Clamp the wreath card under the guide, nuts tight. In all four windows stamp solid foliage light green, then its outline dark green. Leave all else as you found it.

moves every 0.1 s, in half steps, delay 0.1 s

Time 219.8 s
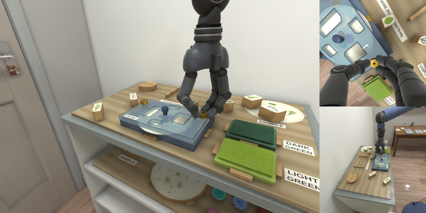C525 R524550351500600501596500528014t500482675i515517676m485519677e529436247

Rt500497500i500504500m500504500
Rt500494501i500507501m500506501
Rt500493501i500508501m500506501
Rt500492502i500509502m500504501
Rt500492502i500507502
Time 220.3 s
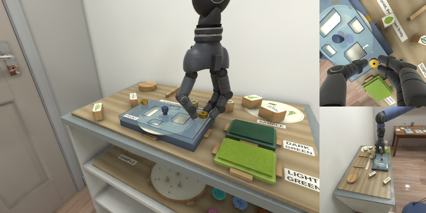C525 R524550351500600501596500528027t500475675i515524677m485525677e529436247

Ri500506502
R499496498t500495501
R498496497500498500500t500498500i500503500
R498496497500490500500t500505499i500497499m500498500
R497496499502478499500t500510498i500493498m500495499
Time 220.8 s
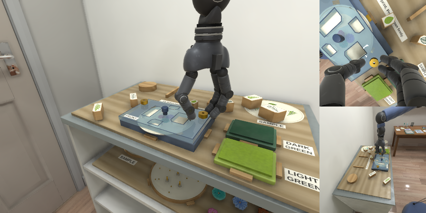C525 R525550351500600501595500530035t500469677i515529678m485526678e529436247

R499496498502454499500t500514496i500489497m500491497
R499496498500430500500t500499501i500500501m500502501e501490502
R499496498499414498500
R500496500499406498500i500505502m500506502
R500496500500402500500
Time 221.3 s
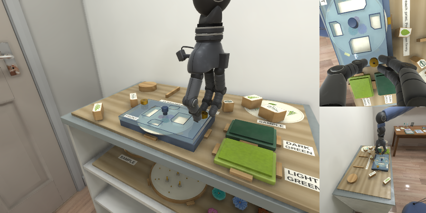C525 R525550351501600501566499575029t500474676i515525678m485525678e529434247

R500498500500402500500t500499500e501488502
R499498498500404500500
R500496500501404497500
R500498500501402497500
R500498500500402500500e500492504
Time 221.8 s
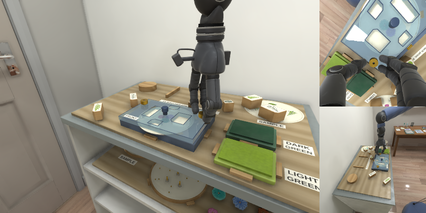C525 R526550351501600501484499599031t500472677i515526678m485526678e529432247

R501496502500402500500
R499496503500402500500e501486509
R497496502499402498500
R498496504501402497500
R497498502502400499500e502490506
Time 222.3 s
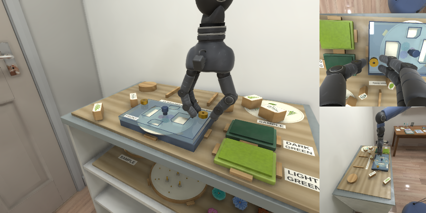C525 R526550351500600501413500550031t500472677i515526678m485526678e530428249

R497496502500400500500
R497496502499398498500
R497496502499398498500
R495498503500398500500e498488508
R496496500500398500500
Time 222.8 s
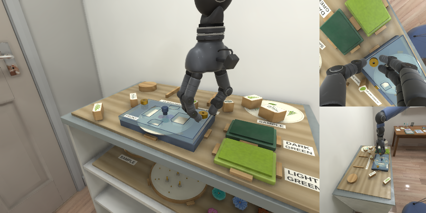C525 R526550352500600501408500462031t500472677i515526678m485526678e530426251

R496496500502398499500
R493500500502398499500e501492502
R496496500502398499500
R494496499499398498500
R494496499499398498500e502484506
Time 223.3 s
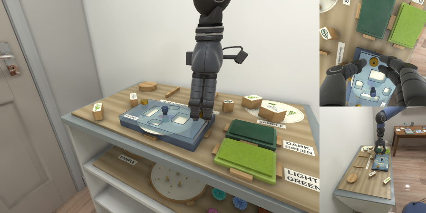C525 R525550352500600501475501403031t500472677i515526678m485526678e530422252

R494498499500398500500
R494496499502400499500
R496496498502400499500e499486503
R496496498500398500500
R496496498500398500500
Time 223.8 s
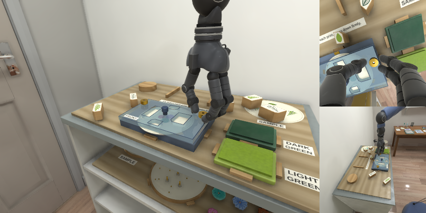C525 R525550352500600501562501421031t500472677i515526678m485526678e530418253

R495498496499398498500
R497496495499404498500e499486503
R496496498500416500500
R497496499500446500500
R497496502500478500500
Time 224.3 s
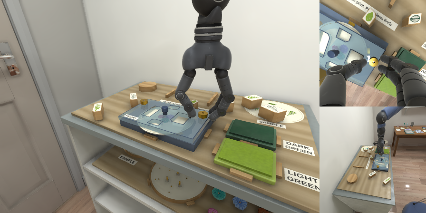C525 R525550351500600501600500493033t500472677i515530679m485526678e530414255

R498498501
hold
hold
R497498499t500503500i500496500m500497500
Rt500512500i500488500m500488500
Rt500507498i500495499m500495499
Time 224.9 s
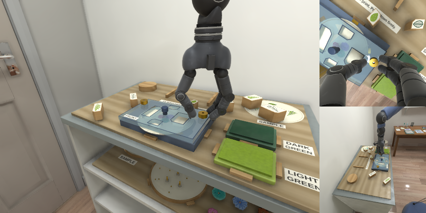C525 R525550351500600501600500497029t500474677i515525678m485525678e530414255

Rt500517493i500486495m500487495
R497500499t500524488i500481492m500482492
R498498501500502500500t500524489i500480492m500482493
R498496501500506500500t500524489i500480493
R498496501500520500500t500527487i500478491m500483493
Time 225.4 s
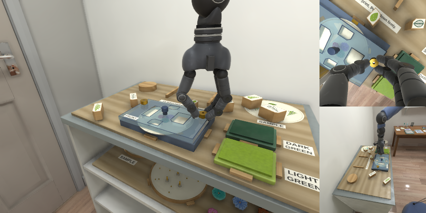C525 R524550351500600501600500496013t500482675i515518677m485515676e530414255

R497496502500538500500m500483493
R497496502500560500500e502512499
R499496503500578500500
R499496503500592500500e501516494
R498498501500598500500i500482492m500480491
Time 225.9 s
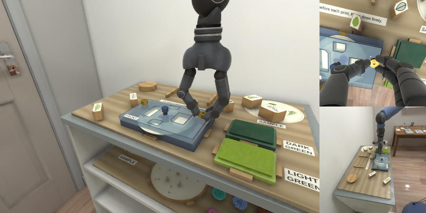C525 R525550352500600500587500450010t500483675i515515676m485517677e530416255

R498496501500600500500e502514492
R498498501501600502500
R497498502502600499500
R498496501502600499500m500477491
R498496501500600500500e501516494
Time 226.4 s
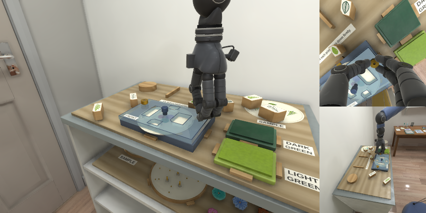C525 R525550352501600501515501401010t500484674i515515676m485518677e530420253

R498498501500602500500
R497498502500602500500
R497496502500600500500e500514496
R497498502500600500500
R496498500502600499500
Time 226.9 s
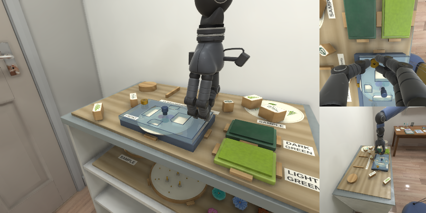C525 R526550352500600500432500427010t500484674i515515676m485518677e530424252

R496496500502602499500e500516493
R497498499500466500500
R497496502
hold
hold
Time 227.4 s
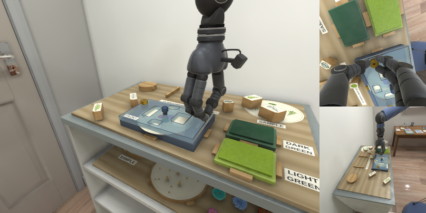C525 R526550352500600501422500437010t500484675i515515676m485517677e530425251

hold
hold
R497498499500508500500
R497498499499522498500
R497496499499542498500
R496498498500564500500
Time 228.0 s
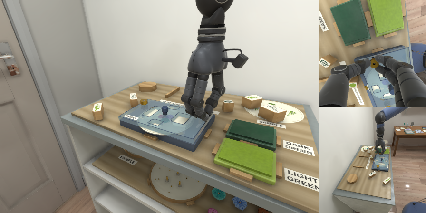C525 R526550352500600500419500441010t500484674i515515676m485517677e530425251

R496498498500580500500e500510496
R496496498500586500500
R496498498499588498500
R496498498499588498500
R497496499500586500500e500514496
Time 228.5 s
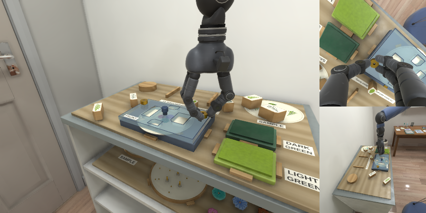C525 R526550351500600500400500506010t500484675i515515676m485517677e530428250

R496498498500586500500
R497496499499586498500
R496496500499588498500e500506500
R496498500500588500500
R496496500500588500500
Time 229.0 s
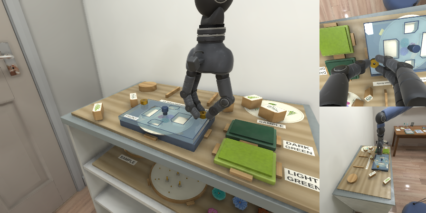C525 R526551351500600500433500574010t500484675i515515676m485517677e530430249

R496496500500586500500
R496498500500586500500e499510498
R496498500500588500500
R496496500500588500500t500524488m500477490
R497496499500586500500e500498504
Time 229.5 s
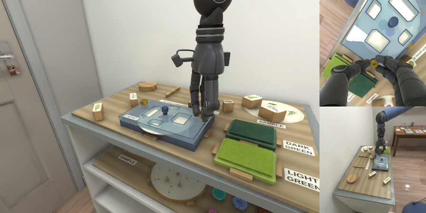C525 R525550351500600501504499600010t500483675i515515676m485517677e529433248

R498496501500586500500e502484506
R497496502500588500500
R497496502500588500500e500506500
R498496501500586500500
R498496501500586500500
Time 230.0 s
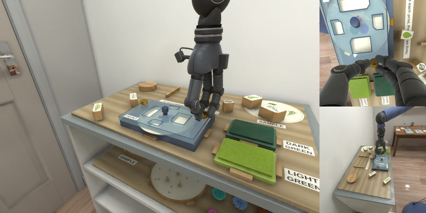C525 R525551351501600501573499568010t500483675i515515676m485517677e530432248

R498496501500572500500e499506503
R498496501500540500500
hold
R499496498
hold
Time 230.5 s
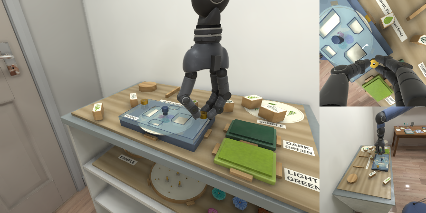C525 R525550351501600500596499526010t500483675i515515676m485517677e529433249

Rt500514494i500491496m500487495
Rt500501500i500499500m500499500
Rt500499500i500501500m500501500
Rt500498500i500503500m500503500
Rt500497500i500504500m500504500
Rt500495500i500507500m500506500
R497498499t500493501i500509501m500505501
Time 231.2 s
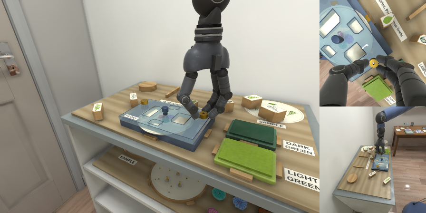C525 R525550351500600500596499526018t500479676i515519677m485521677e529433248

Rm500504501
Ri500504501
Rt500497501
Rt500497501m500501500
R498496497t500497501
R498494497500496500500m500501500
R498496497500486500500t500497500
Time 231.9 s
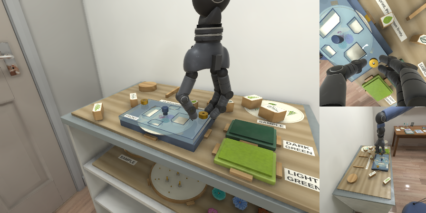C525 R525550351500600500596500527031t500472677i515526678m485526678e529433248

R497496499500468500500t500499500
R499496498500444500500t500501500
R499496498500422500500
R499496498500410500500e501488502
R500496500500404500500
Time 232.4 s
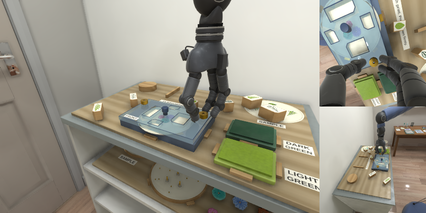C525 R525550350500600500579500561033t500471677i515526678m485526678e529432248

R502496499500402500500
R500496500500402500500
R500496500500402500500e500488504
R501496502500402500500
R499496503502402499500
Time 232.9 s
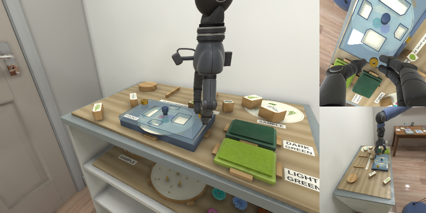C525 R526550350500600500504500600032t500472677i515526678m485526678e530429249

R498498501502402499500e500490504
R498496501500402500500
R499494503500402500500
R497498502500402500500e501492509
R498496504502404499500
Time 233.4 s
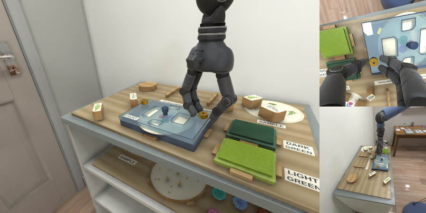C525 R526550351500600500419500559032t500472677i515526678m485526678e530425250

R497496502499402498500
R497496502499402498500e504488510
R497498502500400500500
R497496502500398500500
R496496500500396500500e502484506
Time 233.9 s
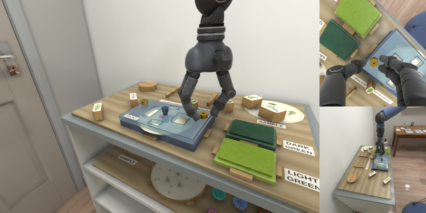C525 R526550352500600500401500483032t500472677i515526678m485526678e530423252

R494496502500398500500
R494496502500398500500
R493498500500398500500
R496496500502398499500e499486503
R494496499502398499500
